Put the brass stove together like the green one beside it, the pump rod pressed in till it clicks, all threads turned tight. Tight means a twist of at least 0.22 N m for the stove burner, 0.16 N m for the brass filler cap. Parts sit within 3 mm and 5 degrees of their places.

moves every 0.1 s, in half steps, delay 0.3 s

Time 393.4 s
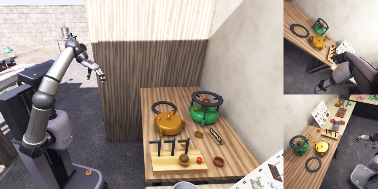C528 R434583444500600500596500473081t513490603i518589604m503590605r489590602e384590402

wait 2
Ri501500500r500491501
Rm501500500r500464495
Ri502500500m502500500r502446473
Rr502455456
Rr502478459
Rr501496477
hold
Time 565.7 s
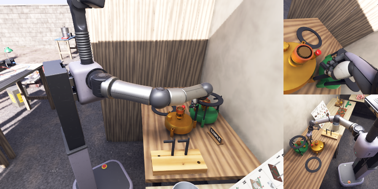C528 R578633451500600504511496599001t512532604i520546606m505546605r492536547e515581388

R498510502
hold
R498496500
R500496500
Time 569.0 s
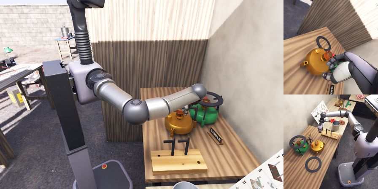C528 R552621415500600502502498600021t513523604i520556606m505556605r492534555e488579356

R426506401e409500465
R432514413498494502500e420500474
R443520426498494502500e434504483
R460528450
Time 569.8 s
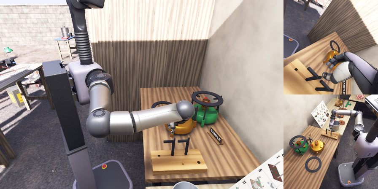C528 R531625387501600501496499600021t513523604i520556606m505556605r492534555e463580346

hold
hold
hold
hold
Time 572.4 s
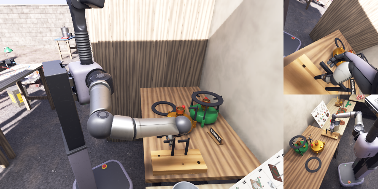C528 R530639386500600499495501600032t512517604i520561606m505561605r492534555e464581346

R497450503
R500478502
R500500502
R502510502
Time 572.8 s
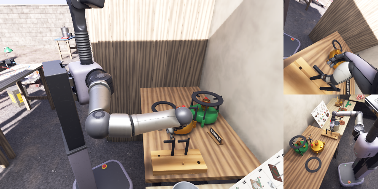C528 R530628386501600500495500600032t512517604i520561606m505561605r492534555e463581346

hold
hold
hold
R500500502
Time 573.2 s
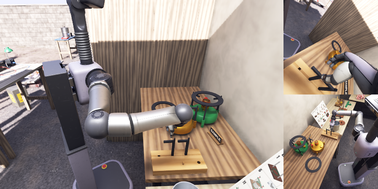C528 R530627386500600500495500600032t512517604i520561606m505561605r492534555e463581346

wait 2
R500520502
R500540502500500502500
R498556502
R500556502
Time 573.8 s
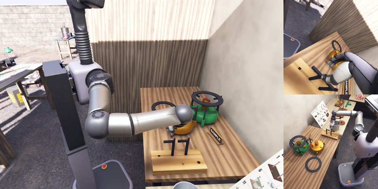C528 R530628386500600500495500600032t512517604i520561606m505561605r492534555e463581346

R500548502
R500536502
R498522502
R498510502500502500500
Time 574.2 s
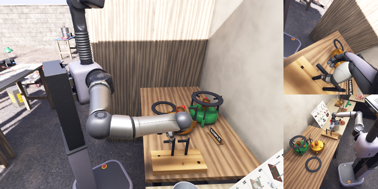C528 R530637386499600500495500600032t512517604i520561606m505561605r492534555e464582346

hold
hold
hold
Rt500505500i500494500m500495500
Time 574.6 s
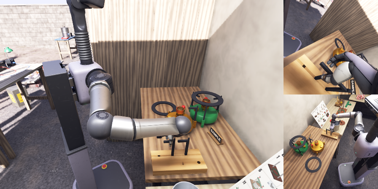C528 R530640386499600500495500600032t512517604i520561606m505561605r492534555e464582347

hold
Rt500505500i500494500
Rt500504500i500494500m500495500
Rt500504500i500494500m500496500
Rt500504500i500494499m500495500
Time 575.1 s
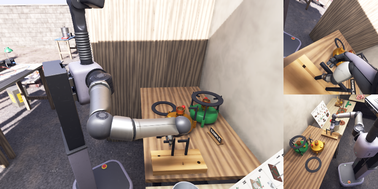C528 R530640386499600500496500600023t512521604i520557606m505557605r492534555e464582346

Rt500504500i500493499m500495500
Rt500504500i500494500m500495500
Rt500504500m500495500
Rt500504500i500495500m500495500
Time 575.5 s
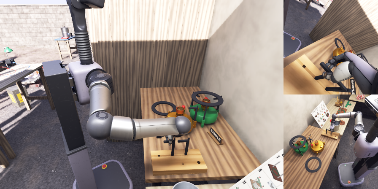C528 R530640386499600500496500600013t513525604i520550605m505552605r492534555e464582346

Rt500499500i500499500m500495500
Rt500499500m500495500
Rt501512497i498494498m500496498
Rt504532485i496484493m499489493r500500498
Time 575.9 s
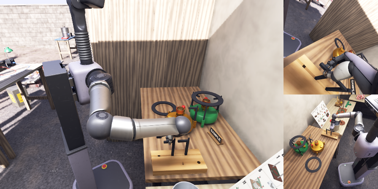C528 R530640386499600500496500600006t512528605i521546606m505547605r492534555e464582346

Rt507545470i494477487m498482486
Rt508546465i493474484m497478484r500500497
Ri494472483
Rr500500498
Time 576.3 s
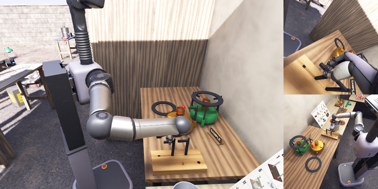C528 R530640386499600500495500600002t512530604i518545606m507545605r492534554e464582346

Ri492473484r500500498
Ri492474484r500500498
hold
Rm498477484r500500498
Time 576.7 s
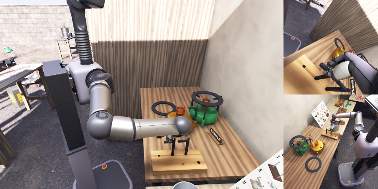C528 R530640386499600500496500600001t512531604i520544606m505545605r492534552e464582347

R500494502e502494500
R500474502e498492500
R500446502t510545466r500501498e494492499
R500412502e490494498
R499388504e495490497
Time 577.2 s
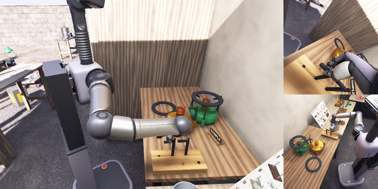C528 R530639386499600500496500600001t511531604i520544606m505545605r492534549e464581347

R499372504
R499370504m498477483r500501499
R499370504
R500376502
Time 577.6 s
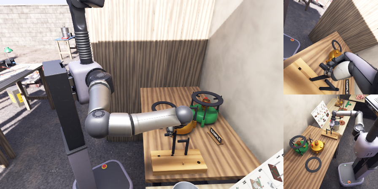C528 R530623386500600500496500600001t512531604i520544606m505545605r492535547e463580346

R500388502
R499404504
R499424504
R499442504
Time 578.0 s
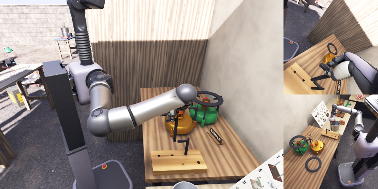C528 R530602386500600500495500600001t512531604i520544606m505545605r492536547e466579347

R500464502
hold
hold
hold
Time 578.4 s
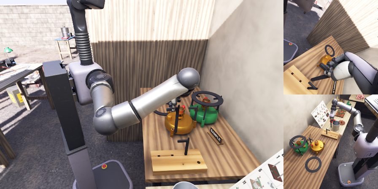C528 R530591387499600500495500600001t512531604i520544606m505545605r492536547e470579348

hold
B502503495
B506513482
B512527464
B518539448
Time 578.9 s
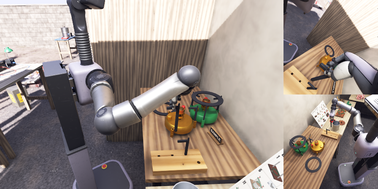C528 R530591386499600500495500600001t512531604i520544606m505545605r492536547e470579348

R495494513 B522545439
B523546438
Ri492473483 B520540445
B515530459
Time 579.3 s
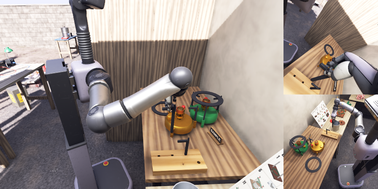C528 R522591387499600500507500600001t512531604i520544606m505545605r492536547e455579357

B508516477
hold
hold
hold
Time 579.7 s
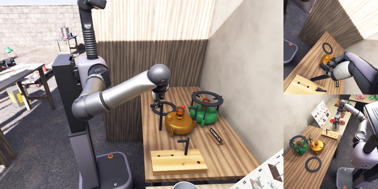C528 R512591390499600500521500598001t512531604i520544606m505545605r492536547e443579368

hold
hold
hold
hold
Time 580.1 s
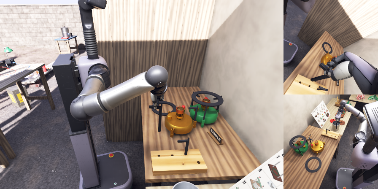C528 R512591388499600500522500598001t512531604i520544606m505545605r492536547e443579367

hold
hold
hold
R509492523500484500500
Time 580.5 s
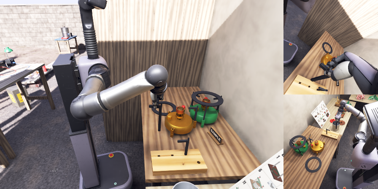C528 R512591389499600500522500598001t512531604i520544606m505545605r492536547e443579367

R521488542500466500500
R536492568500444500500
R544500586500430500500
R550510597500420500500
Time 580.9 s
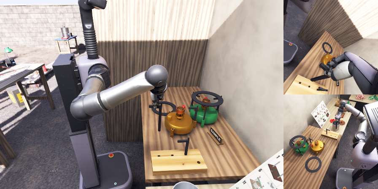C528 R512591390499600500518500598001t512531604i520544606m505545605r492536547e447578367

R551514602500416500500
R551518602500414500500
R551520602500416500500
R550524604500416498500
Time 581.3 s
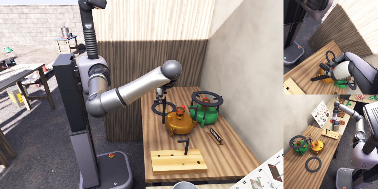C528 R520591404499600500478500597001t512531604i520544606m505545605r492536547e465577371

R550526604500416498500e608468578
R548528603500414498500e596446585
R549526599500416498500e585428595
R547526599500416498500e582426611
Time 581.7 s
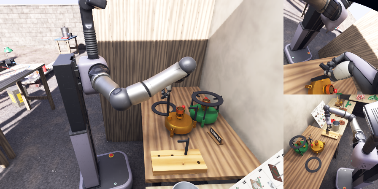C528 R528595420499600500434500575001t512531604i520544606m505545605r492536547e484575382

R548528597500416498500t511544466i492473482m498476482e576430626
R549532599500416500500e566438642
R549534599500416498500e555446654
R547536599500416498500e544464660
